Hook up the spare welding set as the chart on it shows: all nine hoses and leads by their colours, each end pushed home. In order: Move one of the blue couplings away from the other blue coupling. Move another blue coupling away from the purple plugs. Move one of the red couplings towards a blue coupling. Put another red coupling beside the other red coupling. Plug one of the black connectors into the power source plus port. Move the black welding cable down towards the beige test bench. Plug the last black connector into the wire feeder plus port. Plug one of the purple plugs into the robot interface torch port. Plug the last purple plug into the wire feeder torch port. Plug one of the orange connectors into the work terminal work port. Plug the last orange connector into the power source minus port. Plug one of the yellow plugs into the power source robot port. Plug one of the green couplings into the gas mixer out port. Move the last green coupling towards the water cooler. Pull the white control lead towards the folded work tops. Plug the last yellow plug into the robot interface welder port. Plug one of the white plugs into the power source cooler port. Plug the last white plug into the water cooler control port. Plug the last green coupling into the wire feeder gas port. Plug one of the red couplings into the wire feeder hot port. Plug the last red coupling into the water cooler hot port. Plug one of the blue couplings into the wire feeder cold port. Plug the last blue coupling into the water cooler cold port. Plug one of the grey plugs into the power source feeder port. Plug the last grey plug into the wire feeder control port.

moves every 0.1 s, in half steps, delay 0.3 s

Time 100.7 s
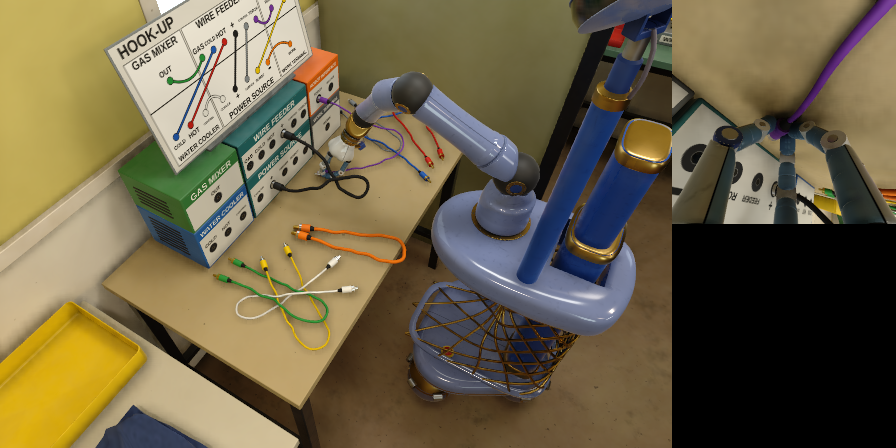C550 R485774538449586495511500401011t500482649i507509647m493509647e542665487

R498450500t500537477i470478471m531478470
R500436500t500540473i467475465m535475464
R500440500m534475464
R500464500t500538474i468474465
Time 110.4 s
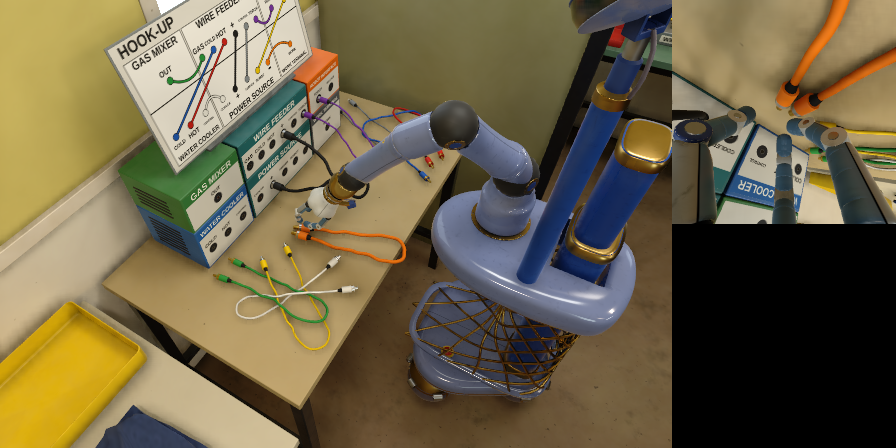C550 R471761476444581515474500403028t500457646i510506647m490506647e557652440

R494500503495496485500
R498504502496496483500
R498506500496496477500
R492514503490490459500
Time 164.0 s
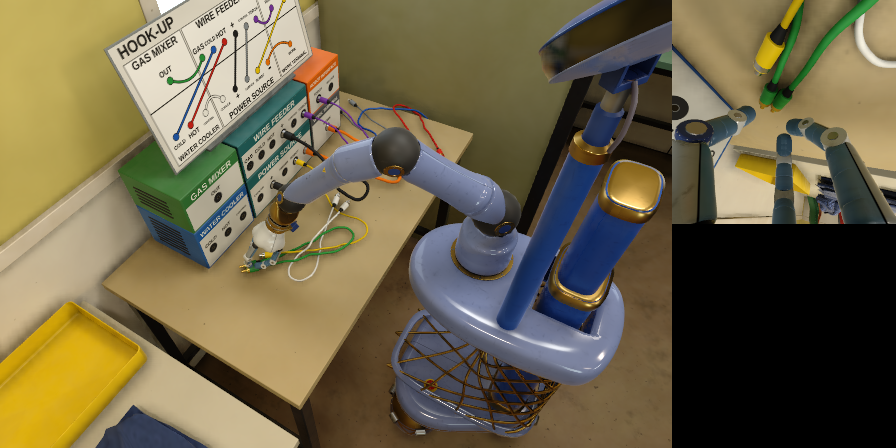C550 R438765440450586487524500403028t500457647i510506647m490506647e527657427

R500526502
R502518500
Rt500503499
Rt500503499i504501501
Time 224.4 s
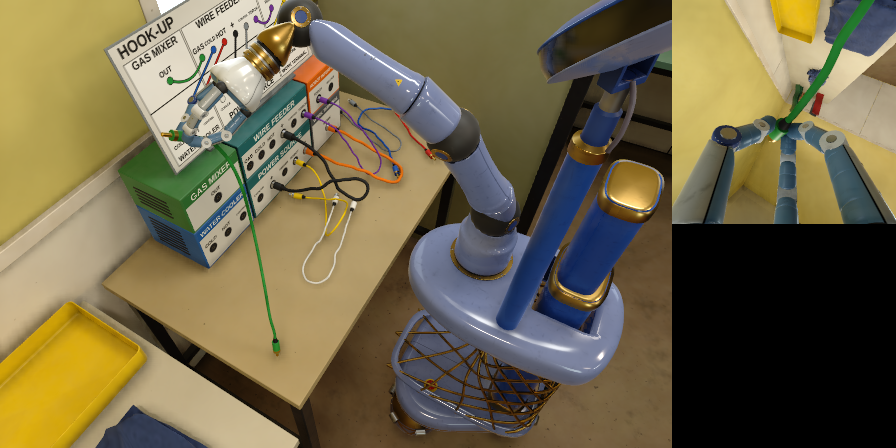C550 R439623401426546450556500417009t500482649i506508646m496509646e552640418

R494590521510532483500
R494590523508532483500
R495590526506532483500e501522450
R499592532506532483500
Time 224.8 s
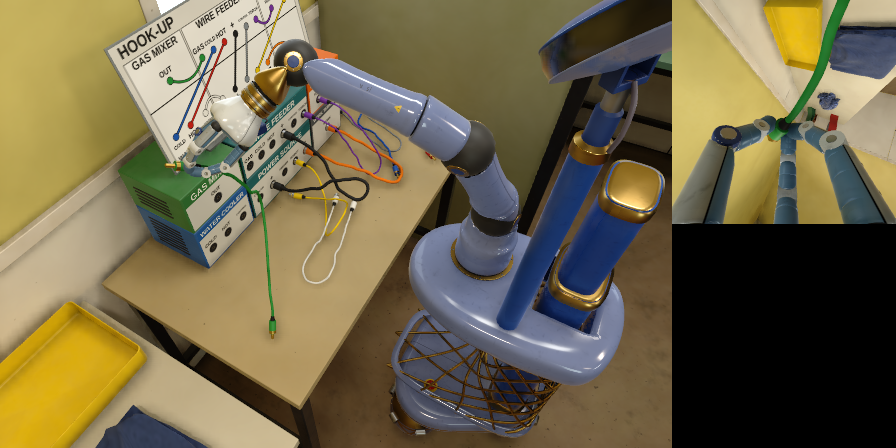C550 R436642405423555467538499408009t500482649i506508646m496509646e556640409

R498596534506532481500
R500600542504536480500i469471463
R501604548502538482500
R504604555500538482500
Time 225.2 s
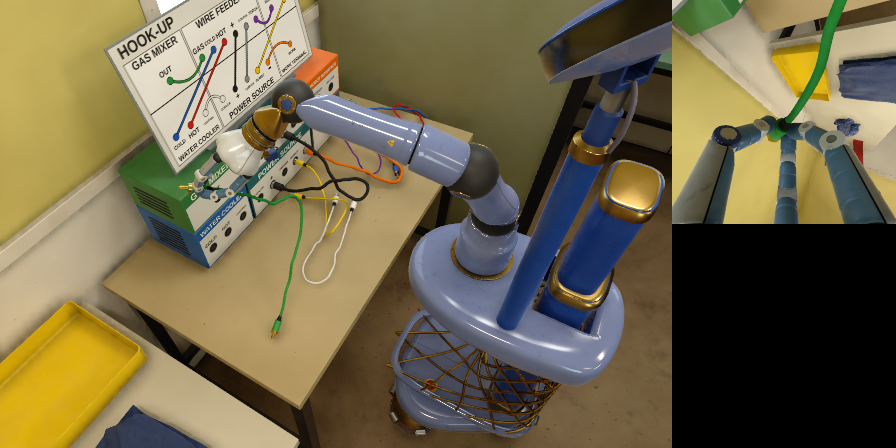C550 R435663412426566488516499401009t500482649i506508646m496509646e557644399

R506604557500538482500
R508602559500538484500
R508600561497536486500
R509598569497534488500
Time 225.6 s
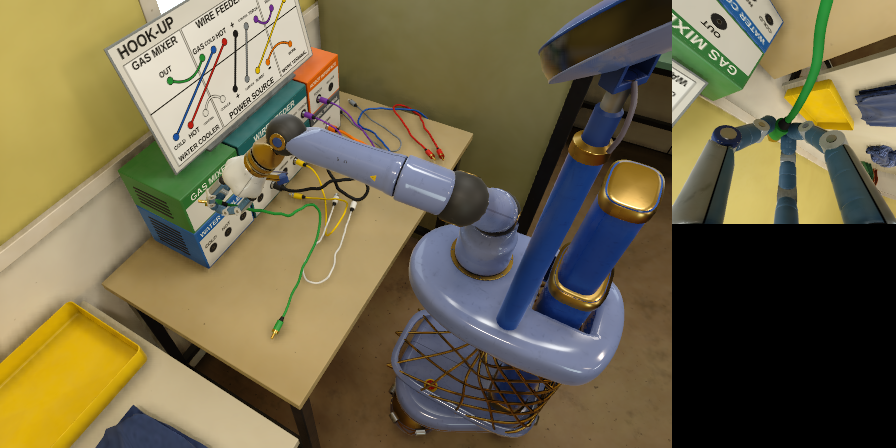C550 R435683421433574505492499400009t500482649i506508646m496508646e552652390

R512594576499534492500
R514586580498530496500
R508578581500526500500
R485562571500518500500
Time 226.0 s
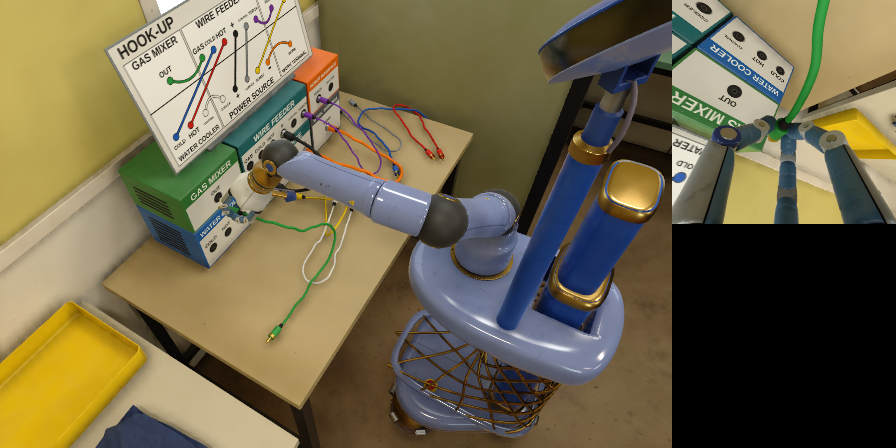C550 R437708438446581522462500407009t500482649i506508646m496508646e544662386

R456544554500510500500
R446526541
R453510531
R472500517
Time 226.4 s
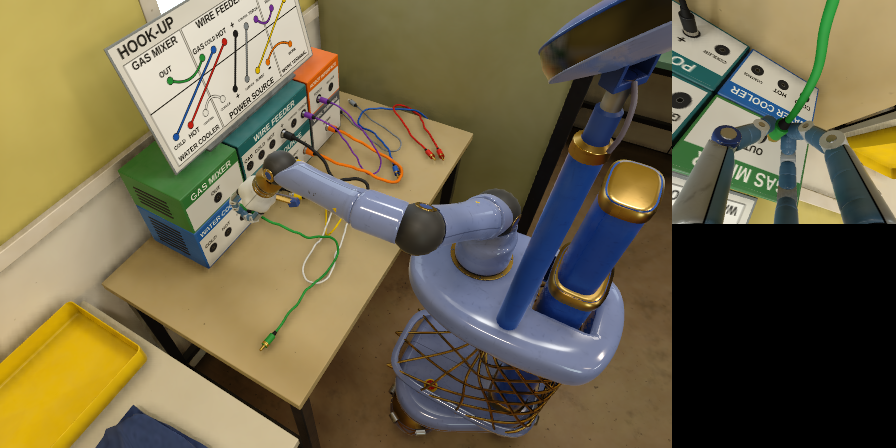C550 R436724454451582530447499415009t500482649i506508646m496508646e535669388

hold
R498498498
hold
hold
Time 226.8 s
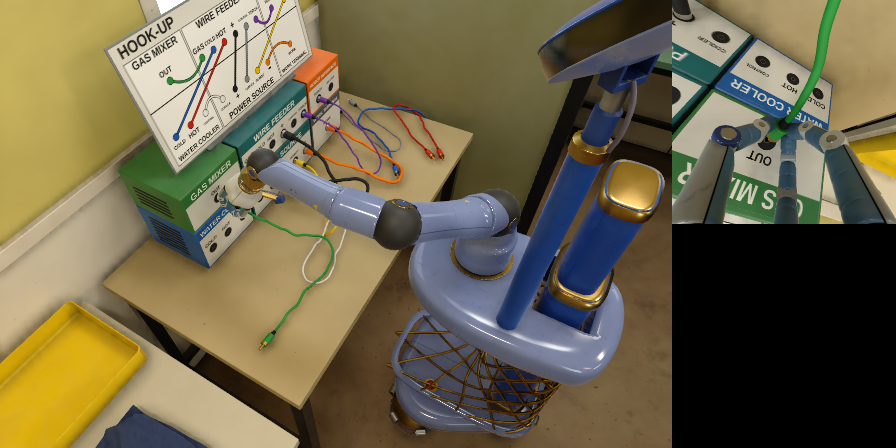C550 R428727460451582531446500416009t500482649i506508646m496508646e526674395

R500498500
hold
R500496500
hold
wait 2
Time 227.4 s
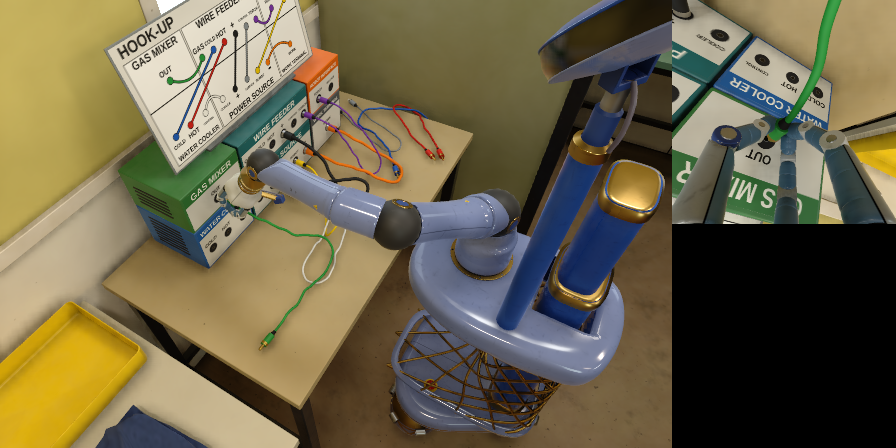C550 R428726460451582530447499415009t500482649i506508646m496508646e526674395

R492496503493508489500
R487494507488514481500
R491498509491512487500
hold
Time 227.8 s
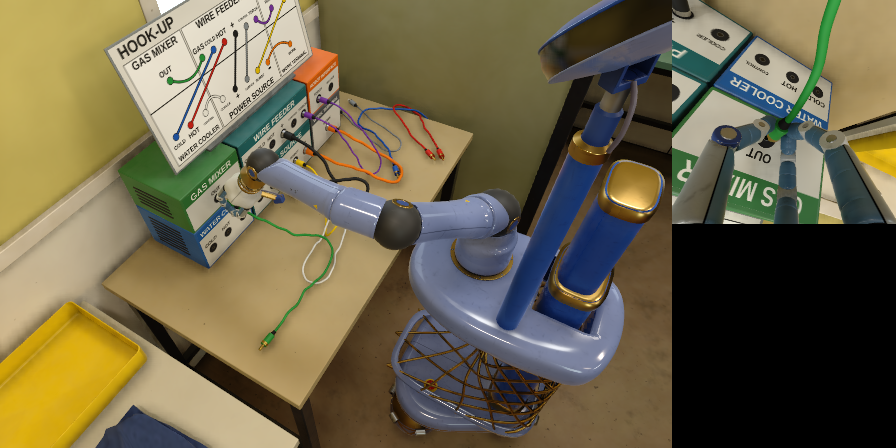C550 R427726459452582530446499416009t500482649i506508646m496508646e526674395

R502498500500500500500
hold
hold
hold
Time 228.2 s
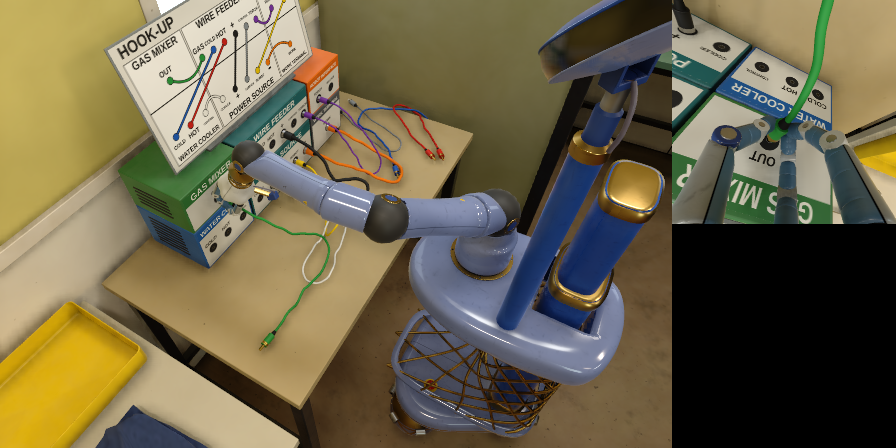C550 R426726461460587529440500420009t500482649i506508646m496508646e521677401

hold
R502500500
hold
R500500500
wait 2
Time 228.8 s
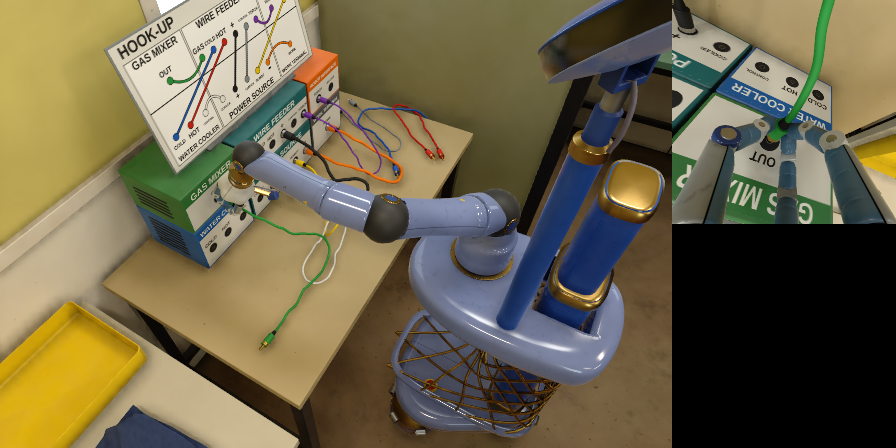C550 R426726461460587529441500420009t500482649i506508646m496508646e521677401

R496498502
R489498505
R487500509
R487500509
hold
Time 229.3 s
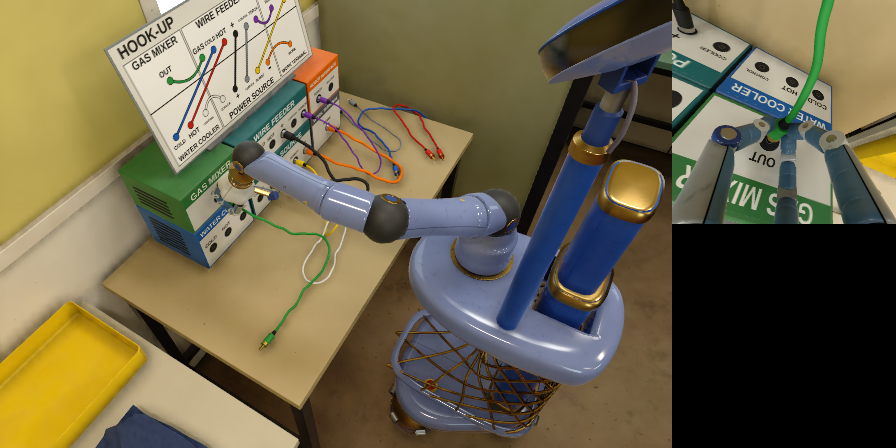C550 R426726461460587529441500419009t500482649i506508646m496508646e521677402

hold
hold
hold
R489500505
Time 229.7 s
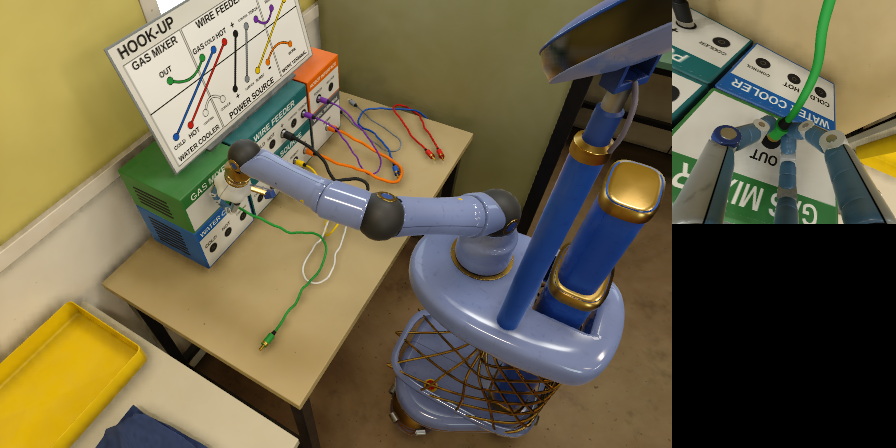C550 R424726462461587529441500420009t500482649i506508646m496508646e519678404

R483500508500500500500
R481500510500502500500
R481498510
R477500512500502502500
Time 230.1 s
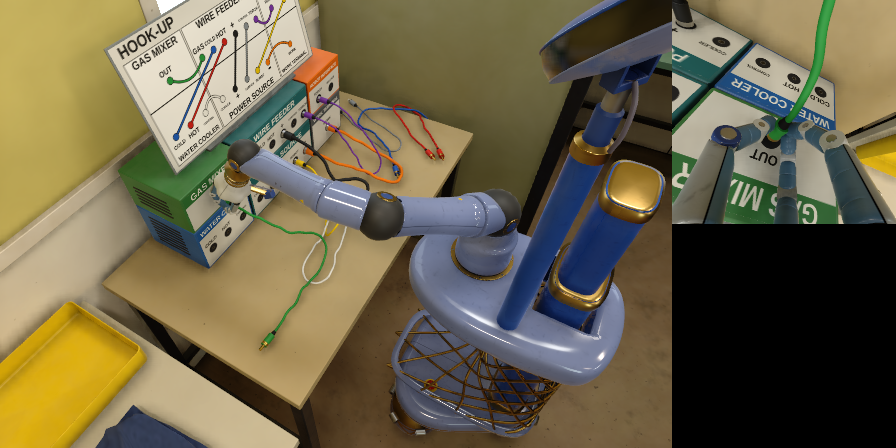C550 R424726462461587529440500420008t500482649i506508646m496508646e519679405

R477502512502502502500t500540474i465477465
R481500508502502502500
R483500508
R489500505500496504500
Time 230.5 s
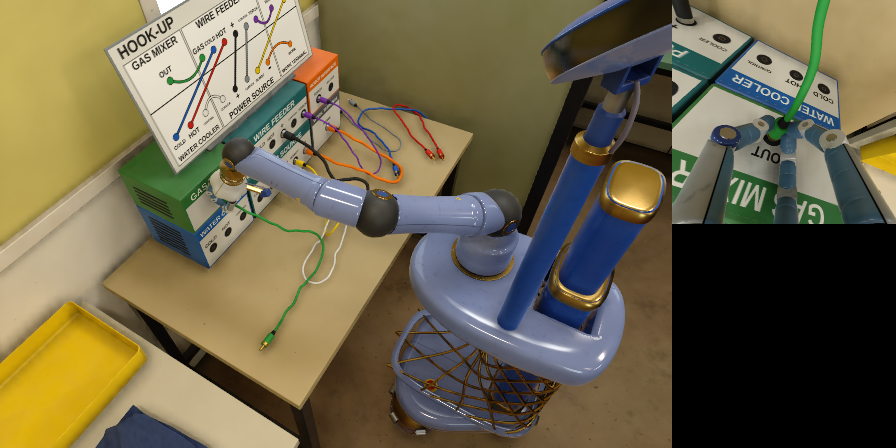C550 R422725463462588530439500421008t500481649i507507646m497508645e517680408

R496500502502492504500
R500500500502494502500
R500500500500496500500
R496500502500496500500
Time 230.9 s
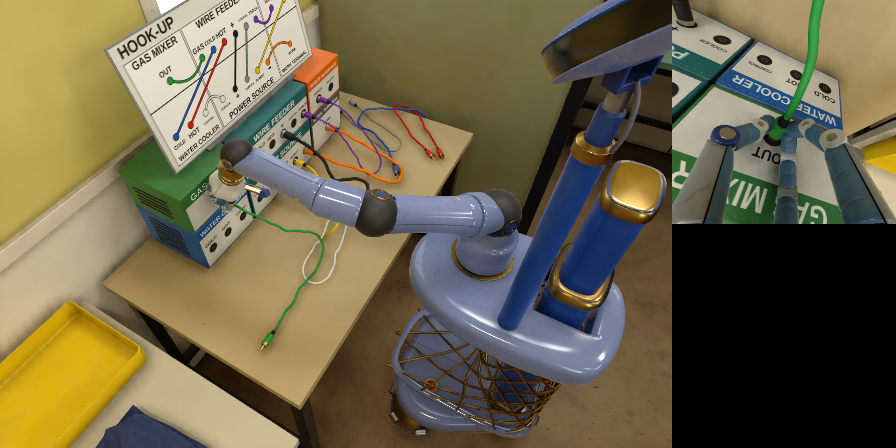C550 R421726463463588530438500422008t500481649i508507646m498508645e516681408

R491500505
R489500505
hold
R492500503
